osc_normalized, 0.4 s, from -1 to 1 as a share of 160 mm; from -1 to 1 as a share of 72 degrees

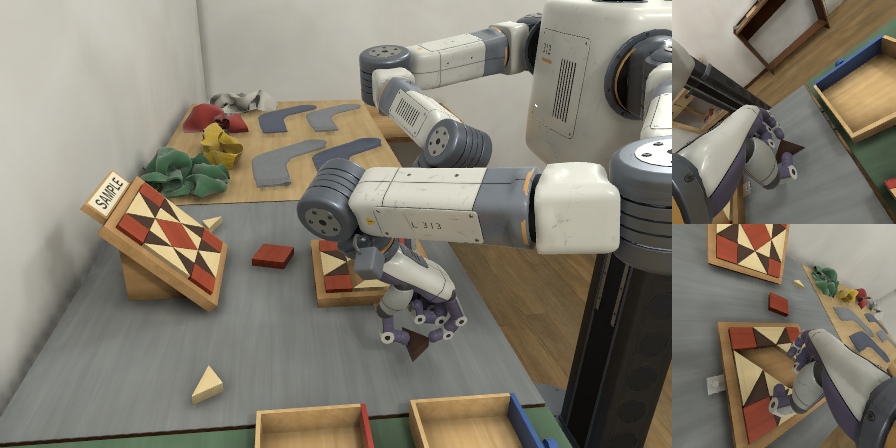R 439 118 46, 2 1 -100, 74 -67 1, 30, tips 16 16 107, 16 78 108, 6 44 74, -10 40 64, -22 40 59. L 431 345 40, 1 0 -100, 100 4 1, 13, tips 17 -26 107, 18 -65 108, 6 -44 68, -10 -40 61, -21 -39 55. Camera 587 899 475, -8 -90 -43, -100 9 0

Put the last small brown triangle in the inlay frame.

[0.557, -0.309, 0.027, -0.001, 0.007, 0.154, 0.38, 0.000, 0.000, 0.000, 0.000, 0.000, 0.000, 0.000, 0.000, 0.000, 0.000, 0.000, 0.008, 0.000, 0.000, 0.000, 0.094, -0.345, 0.051, -0.005, 0.001, 0.517, 1.00, 0.001, -0.012, -0.004, 0.002, 0.008, -0.002, 0.000, -0.006, -0.011, 0.000, -0.006, 0.002, 0.000, -0.006, -0.003]
